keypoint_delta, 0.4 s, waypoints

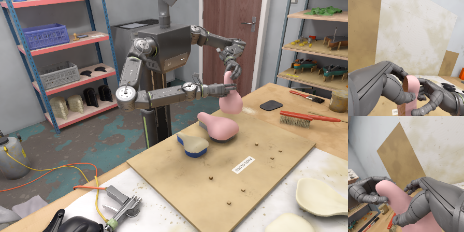R 238 483 1067, 73 24 64, 68 -25 -68, 61, tips 13 2 104, 20 76 105, 5 76 105, -9 34 55, -18 33 50. L 246 444 1087, -48 51 -71, -70 26 67, 26, tips 12 -18 105, 20 -55 106, 5 -58 105, -9 -36 47, -18 -35 43. Base. Camera 831, -3 51 86, 100 6 0

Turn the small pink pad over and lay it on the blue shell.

R501501501506497493494501505t500505500i500495500m500495500r500500500l501500499 L500500500510496490490504510t502487497i499507498m500506498r500501500l500500500 B500500500
